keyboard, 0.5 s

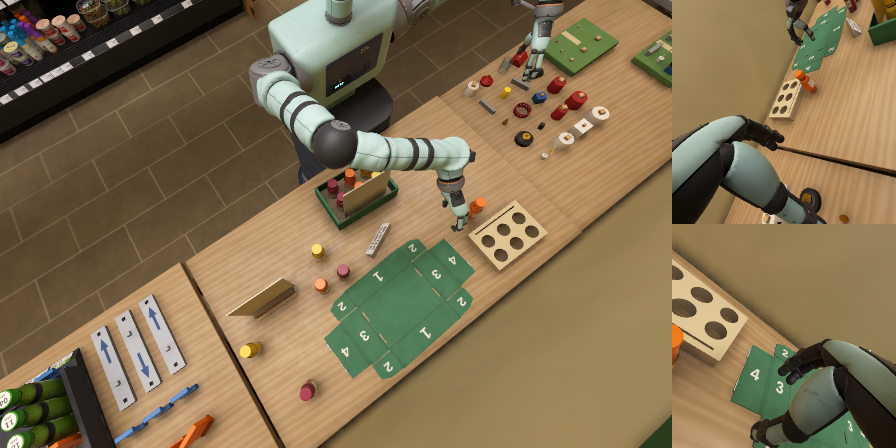R 273 810 295, 0 100 0, 35 0 -94, 54, tips 12 6 104, 18 73 106, 3 72 105. L 501 714 721, 0 100 0, -1 0 100, 81, tips 13 10 103, 18 -89 104, 3 -90 105. Base. Camera 956, -6 95 32, 100 6 0

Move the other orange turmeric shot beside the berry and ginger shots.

R> d101 w46
